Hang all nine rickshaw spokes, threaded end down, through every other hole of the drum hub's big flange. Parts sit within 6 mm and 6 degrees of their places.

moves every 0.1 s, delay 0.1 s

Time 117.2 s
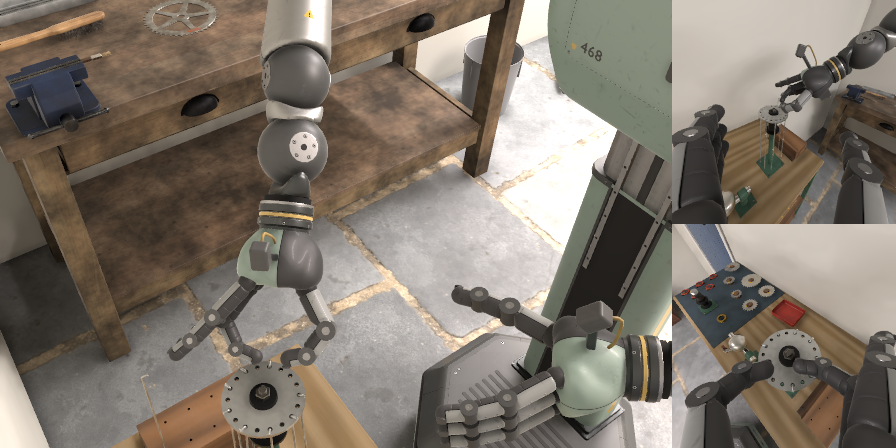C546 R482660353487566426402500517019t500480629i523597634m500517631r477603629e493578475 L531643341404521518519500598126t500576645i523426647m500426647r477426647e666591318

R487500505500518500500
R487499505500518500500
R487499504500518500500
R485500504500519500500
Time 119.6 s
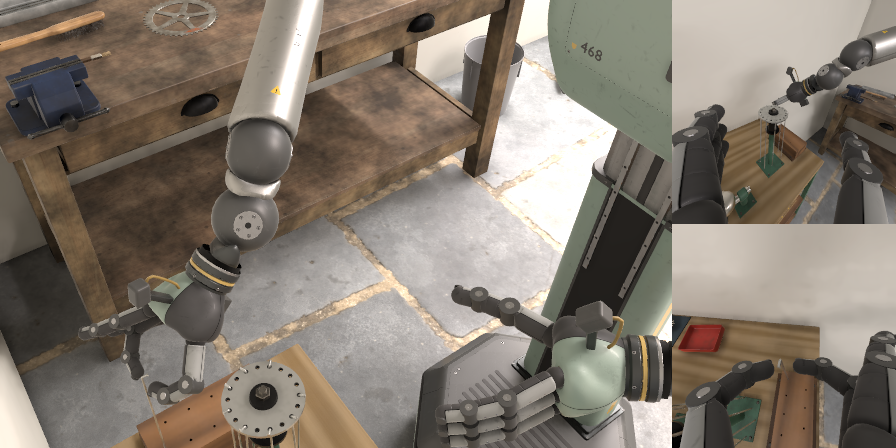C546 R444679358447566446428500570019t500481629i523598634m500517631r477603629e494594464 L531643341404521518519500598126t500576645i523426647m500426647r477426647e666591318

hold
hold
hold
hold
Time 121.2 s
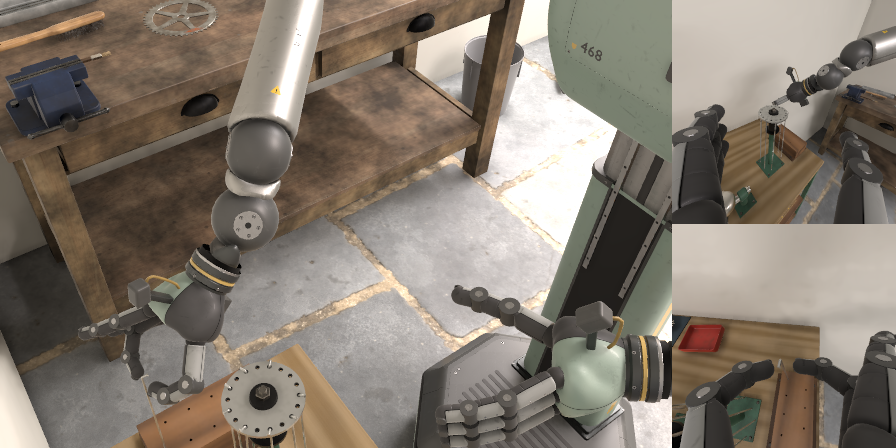C546 R444679358447566446428500570019t500481629i523598634m500517631r477603629e494594464 L531643341404521518519500598126t500576645i523426647m500426647r477426647e666591318

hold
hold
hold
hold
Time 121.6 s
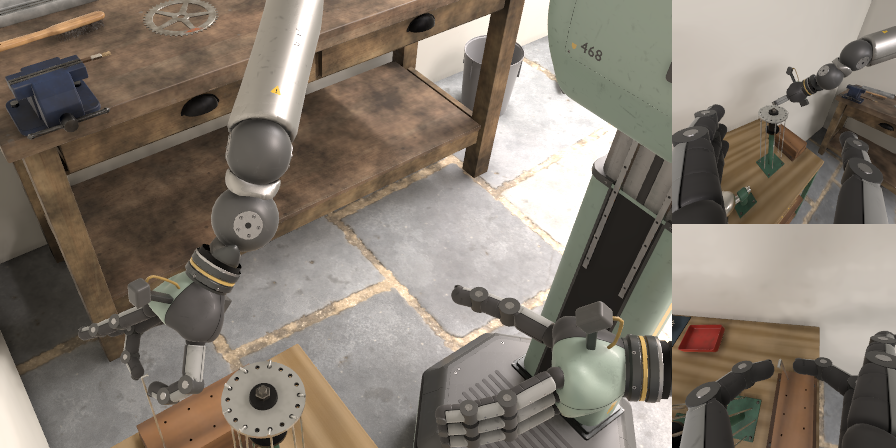C546 R444679358447566446428500570019t500481629i523598634m500517631r477603629e494594464 L531643341404521518519500598126t500576645i523426647m500426647r477426647e666591318

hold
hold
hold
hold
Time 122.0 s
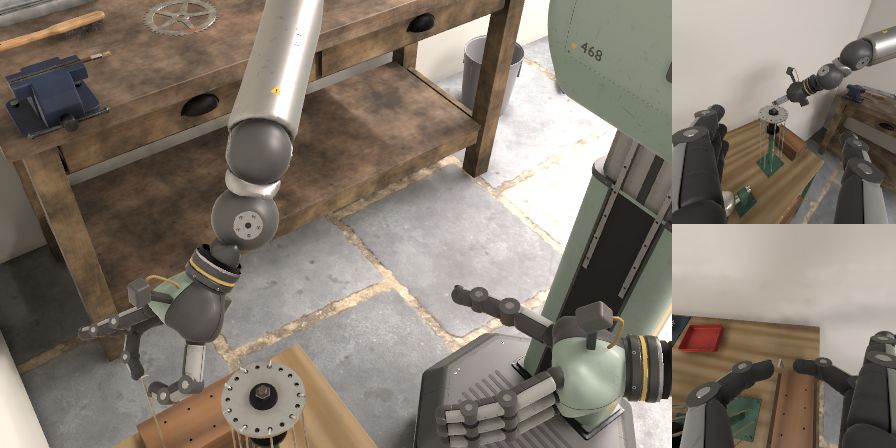C546 R444679358447566446428500570019t500481629i523598634m500517631r477603629e494594464 L531643341404521518519500598126t500576645i523426647m500426647r477426647e666591318

Rt500501500m500499500
Rt500504500m500495500
Rt500505500
Rm500495500
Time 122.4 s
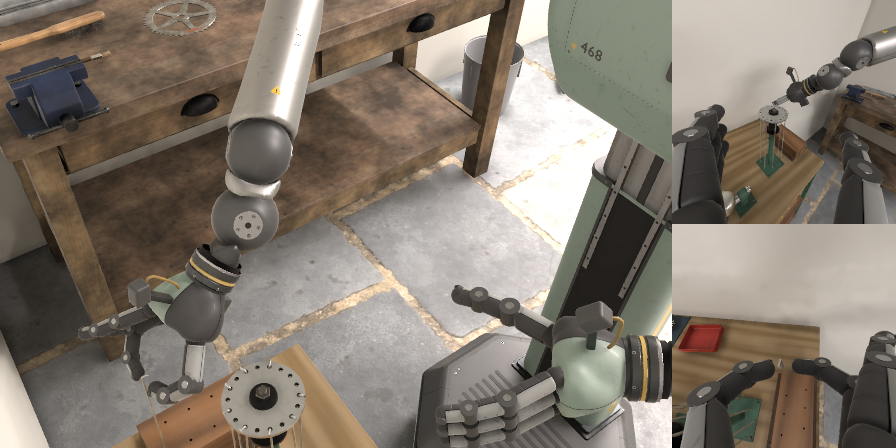C546 R444679358447566446428500570015t500482629i523598634m500515631r477603629e494594464 L531643341404521518519500598126t500576645i523426647m500426647r477426647e666591318

Rt500504500m500495500
Rt500503500m500495500
Rt500503500m500495500
Rt500504500m500494500
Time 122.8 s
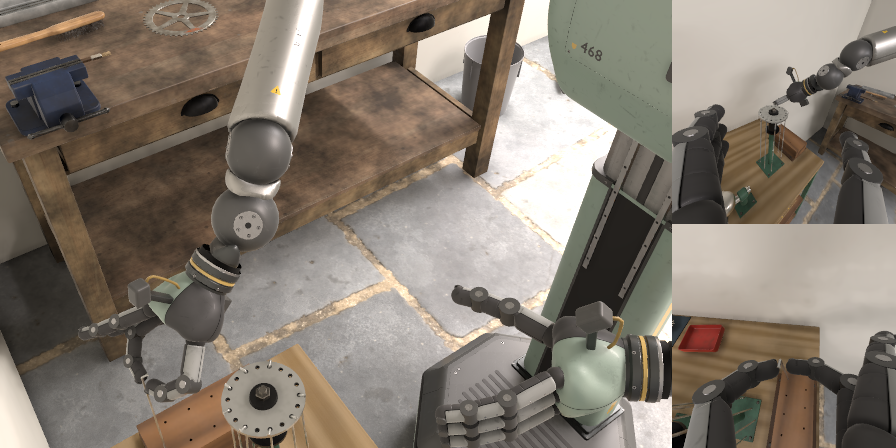C546 R444679358447566446428500570005t500486629i523598634m500509631r477603629e494594464 L531643341404521518519500598126t500576645i523426647m500426647r477426647e666591318

Rt500504500
Rt500504500
Rt500505500
hold
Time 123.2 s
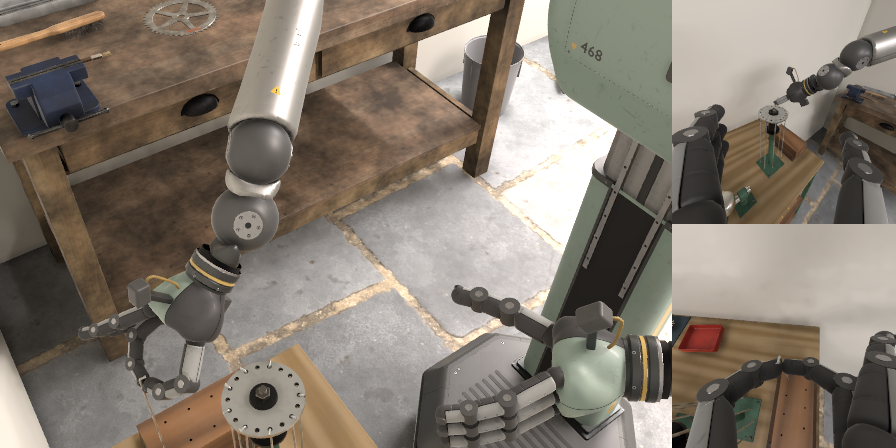C546 R444679358447566446428500570000t500490629i523598634m500505631r477603629e494594464 L531643341404521518519500598126t500576645i523426647m500426647r477426647e666591318

Rt500502498i500504496m500496497r500499501
R501499502t500502498i500502498m500494497r500497503
Rt500504496i500499500m500489494r500495504
Rt500506495i500497502m500487492r500492506
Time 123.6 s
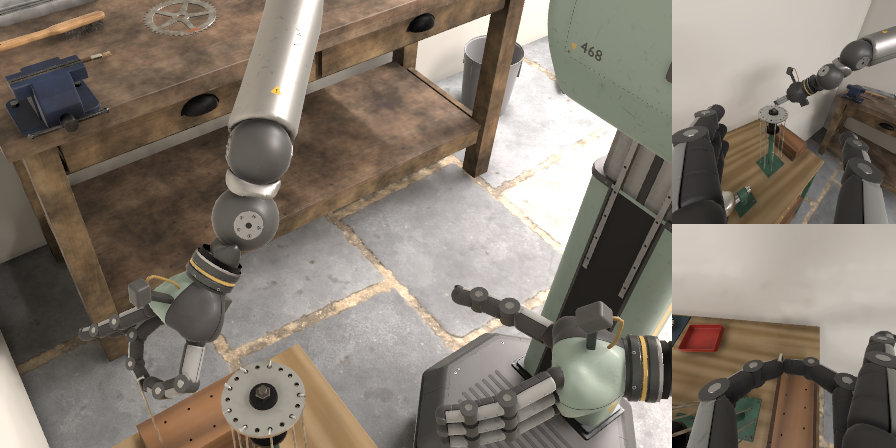C546 R444679358447566446428500570000t500491629i523597634m500505631r477601630e494594464 L531643341404521518519500598126t500576645i523426647m500426647r477426647e666591318

Ri500496503r500494505
Ri500497502r500494505
Ri500499501r500493505
Rt500507496
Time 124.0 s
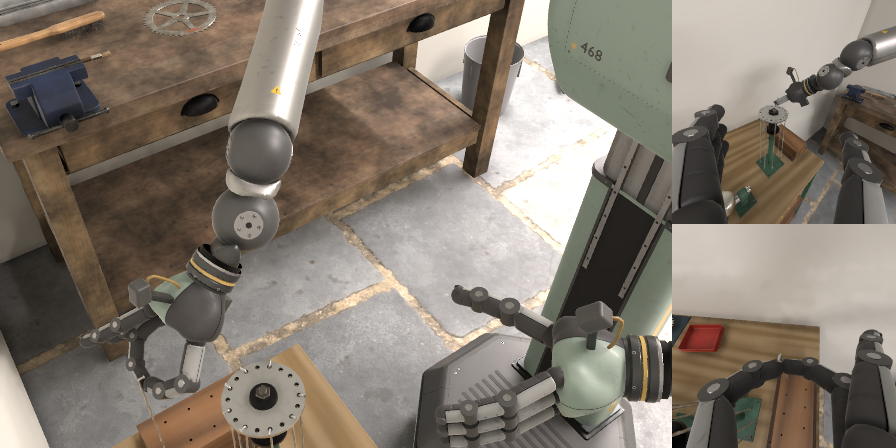C546 R444679358447566446428500570000t500490629i523589640m500504631r477594636e494594464 L531643341404521518519500598126t500576645i523426647m500426647r477426647e666591318

Ri500501499
R500497502r500496503
R500494502r500495503
R501485501i500497502r500496502
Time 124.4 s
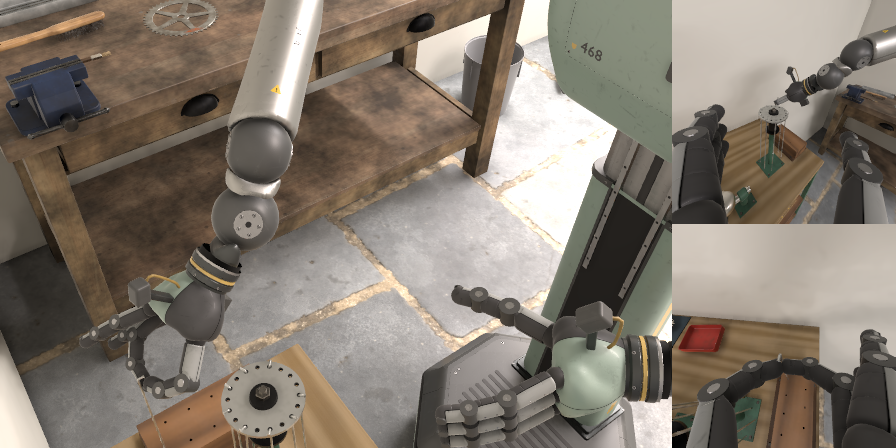C546 R444679358447565446428500570000t500490629i523589640m500504631r477588640e494594464 L531643341404521518519500598126t500576645i523426647m500426647r477426647e666591318

R501476501i500495503r500500499
R501467501r500499500
R501462502i500498501r500497502
R501459502i500499500r500494503
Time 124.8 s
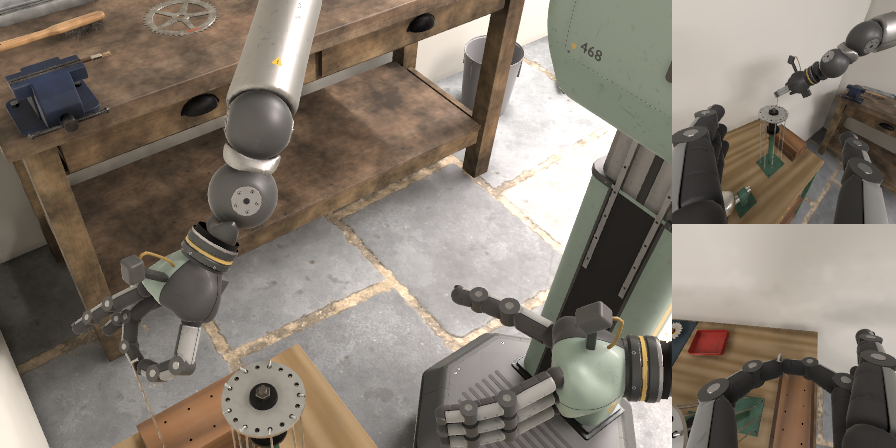C546 R444668358447565446428500570000t500490629i523585642m500504631r477585642e494589465 L531643341404521518519500598126t500576645i523426647m500426647r477426647e666591318

R500459502
R500458501i500498501r500498501
R500459501i500496502r500498501
R501459502
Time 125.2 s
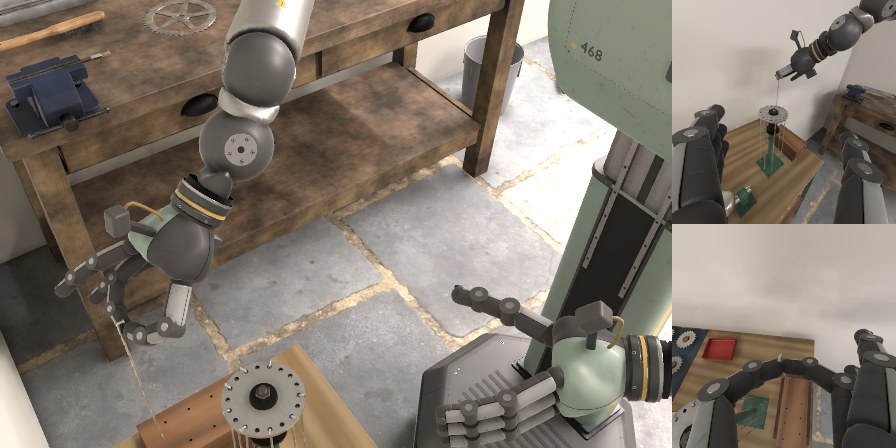C546 R444650358447565446429500570000t500490629i523583643m500504631r477580644e495579468 L531643342404521518519500598126t500576645i523426647m500426647r477426647e666591318

R502459502
R505458501
R509458501
R517458501
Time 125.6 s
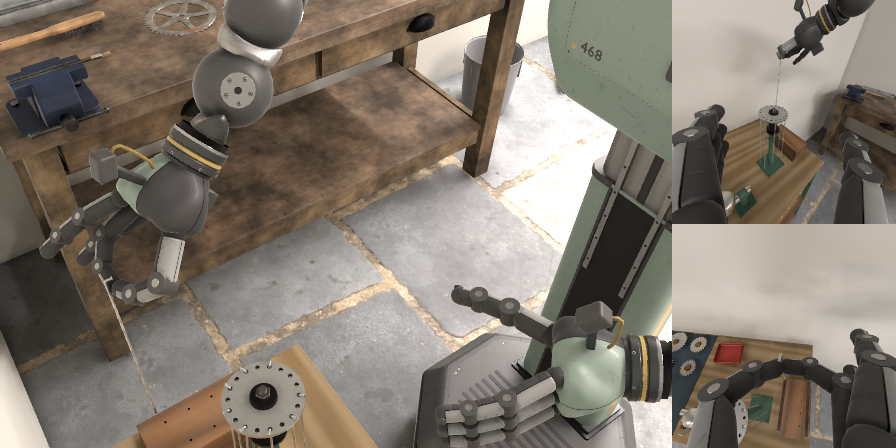C546 R446632358447565446429500570000t500490629i523580644m500504631r477579645e498571470 L531643341404521518519500598126t500576645i523426647m500426647r477426647e666591318

R525460500
R533460499501500500500
R540462499
R544471500
